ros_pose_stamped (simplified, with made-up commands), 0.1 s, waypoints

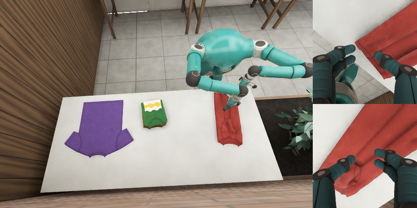R 476 -33 891, 2 0 -100, -60 80 -1, 36, tips 0 -27 146, 12 26 147, -12 26 147. L 329 89 882, 1 -2 -100, 69 -73 2, 35, tips 0 27 146, 12 -26 147, -12 -26 147. Base. Camera 923 -542 1963, -43 -1 -90, 6 100 -4
right_pose: {position: {x: 0.4756, y: -0.0327, z: 0.8908}, orientation: {x: -0.314, y: 0.949, z: -0.004, w: 0.009}}
right_gripper: {position: 0.0357}
right_thumb: {thumb_x: 0.0000, thumb_y: -0.0272, thumb_z: 0.1458}
right_index: {index_x: 0.0115, index_y: 0.0256, index_z: 0.1466}
right_middle: {middle_x: -0.0115, middle_y: 0.0256, middle_z: 0.1467}
left_pose: {position: {x: 0.3288, y: 0.0888, z: 0.8824}, orientation: {x: 0.929, y: 0.370, z: 0.000, w: 0.012}}
left_gripper: {position: 0.0354}
left_thumb: {thumb_x: 0.0000, thumb_y: 0.0268, thumb_z: 0.1458}
left_index: {index_x: 0.0115, index_y: -0.0256, index_z: 0.1466}
left_middle: {middle_x: -0.0115, middle_y: -0.0258, middle_z: 0.1471}
base: {forward: 0.0000, left: 0.0000, turn_left: 0.000}

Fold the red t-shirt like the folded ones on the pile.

right_pose: {position: {x: 0.4445, y: -0.0372, z: 0.8899}, orientation: {x: -0.386, y: 0.922, z: -0.007, w: 0.012}}
right_gripper: {position: 0.0358}
right_thumb: {thumb_x: 0.0000, thumb_y: -0.0266, thumb_z: 0.1458}
right_index: {index_x: 0.0115, index_y: 0.0258, index_z: 0.1466}
right_middle: {middle_x: -0.0115, middle_y: 0.0250, middle_z: 0.1467}
left_pose: {position: {x: 0.3292, y: 0.0887, z: 0.8822}, orientation: {x: 0.902, y: 0.430, z: 0.003, w: 0.015}}
left_gripper: {position: 0.0356}
left_thumb: {thumb_x: 0.0000, thumb_y: 0.0261, thumb_z: 0.1457}
left_index: {index_x: 0.0115, index_y: -0.0239, index_z: 0.1465}
left_middle: {middle_x: -0.0115, middle_y: -0.0253, middle_z: 0.1470}
base: {forward: -0.0001, left: 0.0001, turn_left: 0.000}
